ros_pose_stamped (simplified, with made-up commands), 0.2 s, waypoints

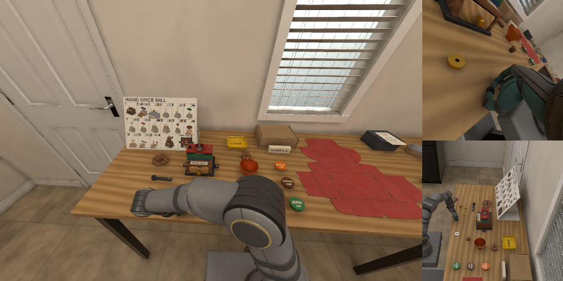R 278 278 -2, 0 0 -100, 51 -86 0, 6, tips 15 25 90, 15 51 91, 6 36 55. Base. Camera 25 165 571, 78 5 -63, 6 -100 0
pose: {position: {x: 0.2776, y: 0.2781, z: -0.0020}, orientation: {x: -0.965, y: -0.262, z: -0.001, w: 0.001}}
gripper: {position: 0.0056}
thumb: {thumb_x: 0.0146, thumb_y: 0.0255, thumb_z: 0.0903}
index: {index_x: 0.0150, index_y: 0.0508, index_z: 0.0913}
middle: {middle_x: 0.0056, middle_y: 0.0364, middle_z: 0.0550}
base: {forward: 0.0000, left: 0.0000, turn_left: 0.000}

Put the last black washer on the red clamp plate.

pose: {position: {x: 0.2787, y: 0.2782, z: 0.0118}, orientation: {x: -0.965, y: -0.264, z: -0.001, w: 0.001}}
gripper: {position: 0.0000}
thumb: {thumb_x: 0.0146, thumb_y: 0.0286, thumb_z: 0.0893}
index: {index_x: 0.0150, index_y: 0.0478, index_z: 0.0899}
middle: {middle_x: 0.0056, middle_y: 0.0364, middle_z: 0.0548}
base: {forward: 0.0000, left: 0.0001, turn_left: 0.000}
